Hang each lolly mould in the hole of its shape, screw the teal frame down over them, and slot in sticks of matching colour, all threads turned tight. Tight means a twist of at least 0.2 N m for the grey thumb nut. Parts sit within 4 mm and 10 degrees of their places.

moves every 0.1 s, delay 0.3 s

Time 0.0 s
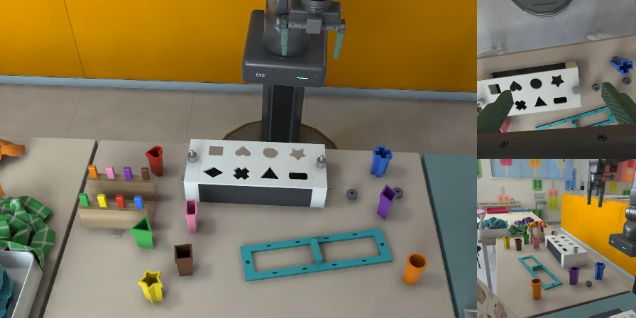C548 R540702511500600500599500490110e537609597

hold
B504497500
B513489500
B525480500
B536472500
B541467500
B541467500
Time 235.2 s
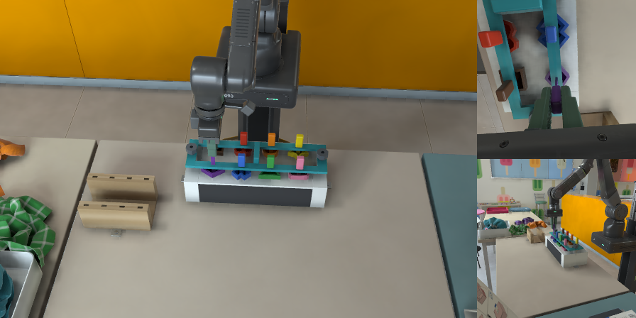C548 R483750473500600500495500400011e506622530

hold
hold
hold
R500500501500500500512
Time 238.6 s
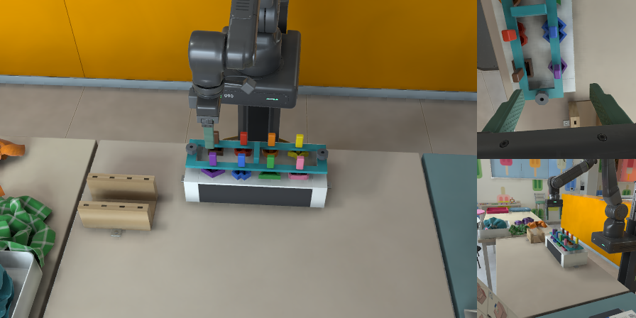C548 R483730473500600500495500400081e507616543

done
